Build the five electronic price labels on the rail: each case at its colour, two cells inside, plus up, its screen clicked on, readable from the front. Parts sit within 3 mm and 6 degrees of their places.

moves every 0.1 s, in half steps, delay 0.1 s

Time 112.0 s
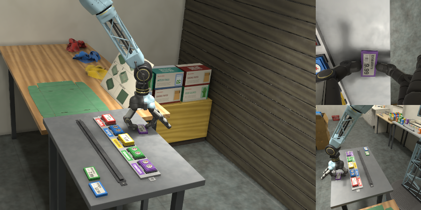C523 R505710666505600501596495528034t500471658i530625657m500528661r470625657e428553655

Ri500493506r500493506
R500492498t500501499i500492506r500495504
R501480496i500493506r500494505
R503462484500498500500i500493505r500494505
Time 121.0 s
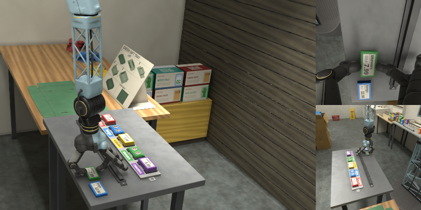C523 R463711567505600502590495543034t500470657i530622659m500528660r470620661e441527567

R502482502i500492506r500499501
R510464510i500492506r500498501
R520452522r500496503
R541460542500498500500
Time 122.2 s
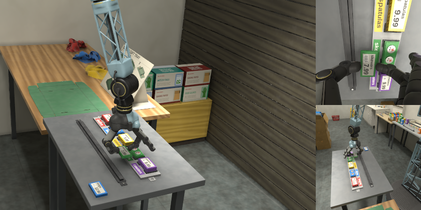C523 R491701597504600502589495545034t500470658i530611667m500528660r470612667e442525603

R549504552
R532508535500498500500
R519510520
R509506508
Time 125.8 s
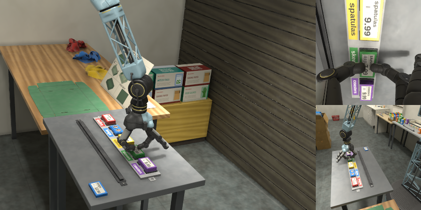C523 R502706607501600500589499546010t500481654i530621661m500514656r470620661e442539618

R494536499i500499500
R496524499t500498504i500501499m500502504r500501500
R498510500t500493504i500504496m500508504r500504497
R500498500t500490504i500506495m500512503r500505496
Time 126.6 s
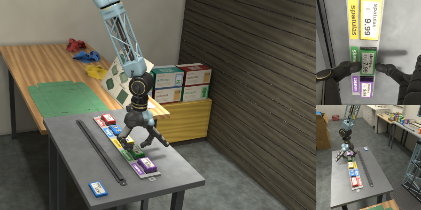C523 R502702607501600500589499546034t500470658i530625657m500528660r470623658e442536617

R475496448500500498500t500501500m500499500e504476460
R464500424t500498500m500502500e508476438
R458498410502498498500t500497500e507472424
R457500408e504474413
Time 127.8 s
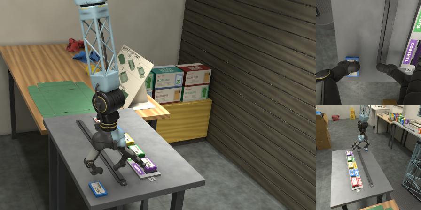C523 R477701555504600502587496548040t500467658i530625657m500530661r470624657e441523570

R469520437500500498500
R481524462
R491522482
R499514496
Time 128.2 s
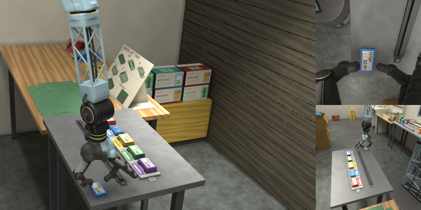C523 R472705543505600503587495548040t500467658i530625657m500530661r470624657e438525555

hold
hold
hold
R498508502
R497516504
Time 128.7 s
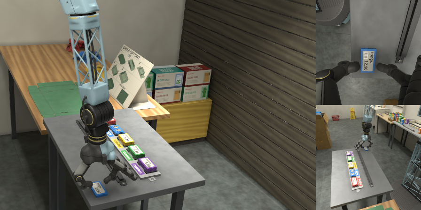C523 R472706543505600502587495548040t500467658i530625657m500530661r470624657e438527554

R498518502
R500514500t500503500m500498499
R500508500t500507500m500494499
R500504500t500506500m500495500
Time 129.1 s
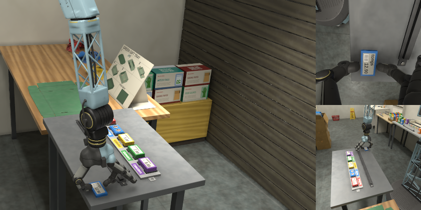C523 R472710543505600502587495548039t500468658i530625657m500530660r470624657e438530554

R500502500m500495500
Rt500499500i500499501m500497499
R500502502500502500500t500500499i500496504r500495504
R500500502i500495505m500497498r500493506
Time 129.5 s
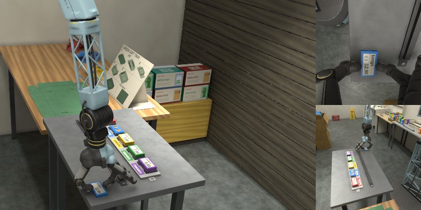C523 R472710543505600502587495548034t500471658i530625657m500528661r470624657e438530554

R500492502i500494505r500492506
R499480504t500502500m500497499r500492506
R501462518t500502499i500497502r500494504
R501450537i500496503r500496503
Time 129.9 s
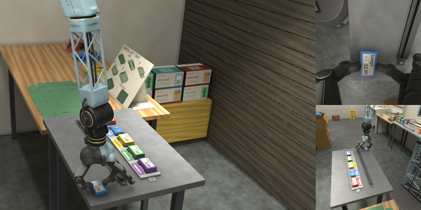C523 R472707544505600502588495548034t500470658i530618663m500527660r470614665e438528554

R503462570i500496503r500497502
R504482596i500495503
R505496609
R505498609
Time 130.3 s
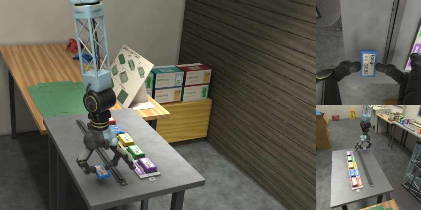C523 R472701560505600502588494548034t500470658i530612667m500527660r470611667e439521565

R504500609
R505500609i500499501
R505500609
R505500609e499500602
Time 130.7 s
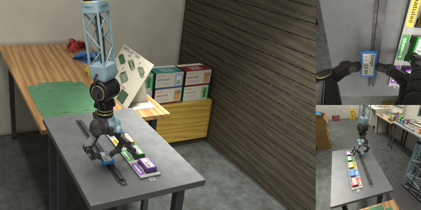C523 R473701581505600502588495548034t500470658i530611667m500527660r470611667e441520585

R504500609
R503500611
R505500609500502500500
R506500607
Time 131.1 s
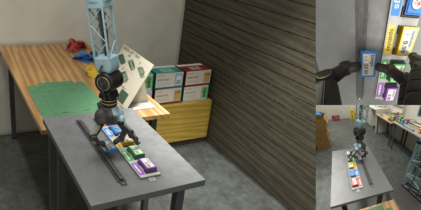C523 R475701608505600502588495547034t500470658i530610668m500527660r470611667e440520606

R505500609
R505500611
R505500609
R506500607
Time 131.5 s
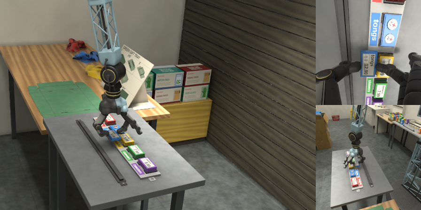C523 R476701631504600502588495547034t500470658i530610668m500527660r470611667e436522628

R504502596500500498500
R503504582e468514573
R502506555e478516551
R502508531
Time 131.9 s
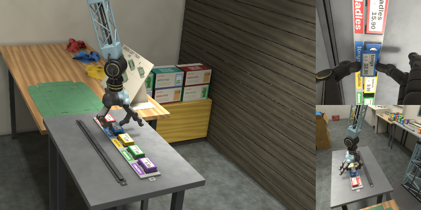C523 R477702651505600502588495547034t500470658i530610668m500527660r470611667e429526647

R502506511
hold
hold
hold
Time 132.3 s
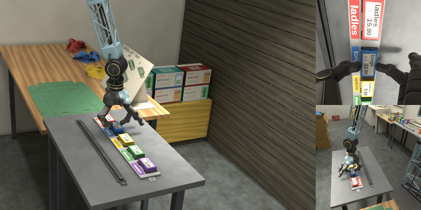C523 R477703653505600502588494547034t500470658i530610668m500527660r470611667e427528650

R502504500t500501500i500501499
R504510501500502500500i500502499r500501499
R504512501i500503498r500502499
R502510500i500502499m500498499
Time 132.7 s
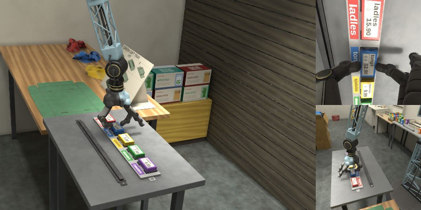C523 R477704653505600502589494546034t500470658i530611667m500527660r470611667e427529650

R500508500t500501500i500499500m500499500r500500501
Rt500499500i500498501m500501500r500498501
hold
R500500500500500502500t500498500m500502500r500500499
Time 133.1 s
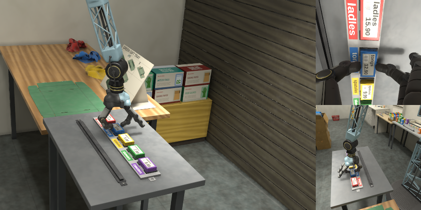C523 R478705654505600502589494546034t500470658i530611667m500527660r470611668e428530651

R500492500499500506500t500498500r500500499
R500486500497498507500i500501499m500502500r500502499
R500486502i500507495r500507495
R500490502t500503500i500514490m500498500r500513490
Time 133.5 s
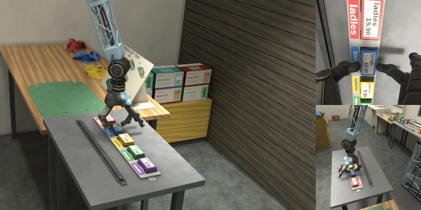C523 R478704653502600501589498546038t500468658i530611667m500529660r470611667e427530652

Rt500507500m500494500
R502498500t500510500m500491500
Rt500511500m500489500r500503498
R502502502t500509500m500489500
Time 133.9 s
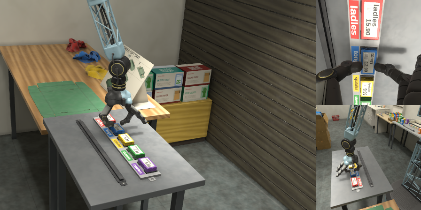C523 R478702654501600501588499547024t500475658i530624657m500523660r470624657e426529653

R502504500t500507500m500495500
R500506500t500498500m500499500
R500510500t500497499i500498502m500498499r500498502
R498512500t500499500i500500499m500498500r500499500
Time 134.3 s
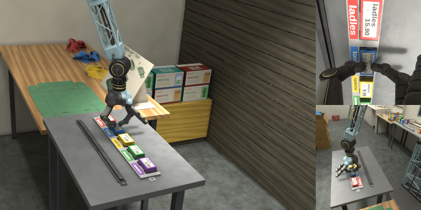C523 R478704654501600501588499547012t500481658i530625657m500516660r470625657e426530653

R498516498t500504500
R496522497t500501500i500499500m500499500r500500499
R496534497i500501499r500502499
R496542499i500502498r500502498
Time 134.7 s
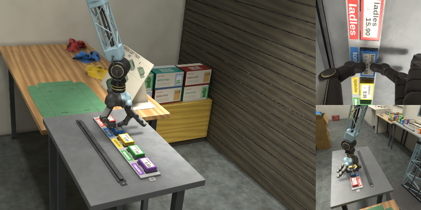C523 R478705654501600501588498547008t500482655i530619662m500513658r470619662e426532653

R496538499
Ri500502498r500499501
Rr500497502
hold
Ri500505496r500499500
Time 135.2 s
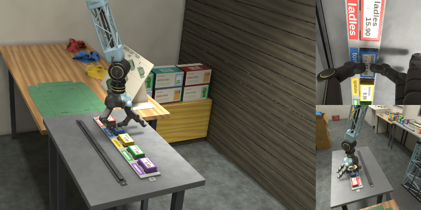C523 R478706654502600501588498547009t500482653i530616664m500514656r470619662e427533653

R498520500t500497505m500503504r500503498
R500506500t500492505m500509504r500505496
R502496500t500489505i500505495m500513504r500505496
R502484500t500496504i500504496m500507504
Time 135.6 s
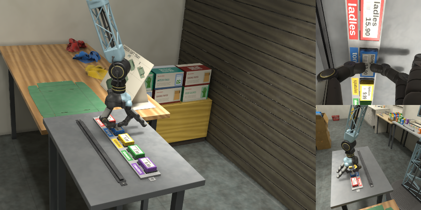C523 R478705654501600501589499547013t500480655i530621660m500516657r470622659e427532653

R500470500t500495503i500504496m500506503
R498456500t500499501i500503497m500501501
R489436496t500496500m500504500
R478420490t500493500m500507499e475424503
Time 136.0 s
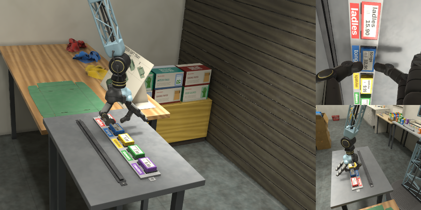C523 R478698654502600501588498547026t500474658i530620661m500524661r470624657e425527653

R459412482t500490501i500503497m500509500e470412498
R442416475t500489504m500511504e470408488
R431426468t500488509i500503497m500511509e472410478
R425440467t500489512i500506494m500511513e474422475
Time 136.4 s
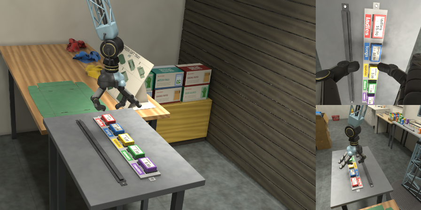C523 R468680649502600501588498547047t500464660i530618663m500535663r470624657e420508651

R436460471t500490513m500509512e479442480
R455476481e488468488
R477492492t500497504e494486497
Re498500502
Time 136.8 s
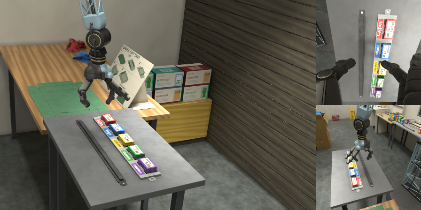C523 R456672644502600501588498547071t500452675i530619662m500546676r470624657e416494645

R500502498
hold
hold
hold
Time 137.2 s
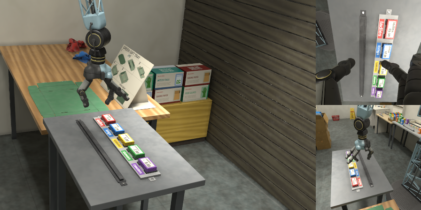C523 R456672644501600501588498547071t500452675i530619662m500546677r470624657e415494645

hold
hold
hold
hold
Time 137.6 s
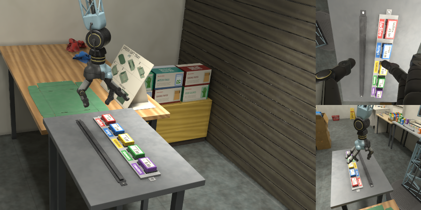C523 R456672644501600501588499547070t500452674i530619662m500546677r470624657e415494645

hold
hold
hold
hold
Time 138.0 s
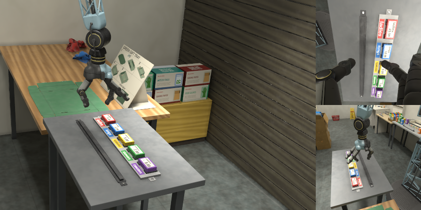C523 R456672644501600501588499547070t500452674i530619662m500546677r470624657e415494645

done
